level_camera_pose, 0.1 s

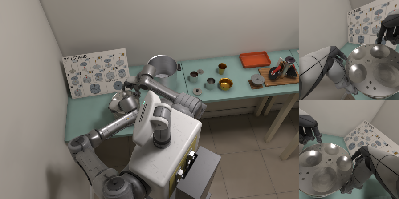R -182 1399 1066, -9 99 -14, -87 0 49, 65, tips 10 -4 133, 14 106 134, 7 47 76, -10 44 68. L -247 1400 937, 6 99 16, 92 1 -39, 66, tips 9 5 134, 15 -107 135, 7 -47 76, -11 -44 68. Base. Camera 1564, -4 81 59, 100 5 0
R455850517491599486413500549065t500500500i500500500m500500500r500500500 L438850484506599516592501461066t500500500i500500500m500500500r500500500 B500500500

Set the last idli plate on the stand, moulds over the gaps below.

R454851516491599485413500549050t500504501i502496501m500500501 L439851485506598516592501461051t498495501i502503501
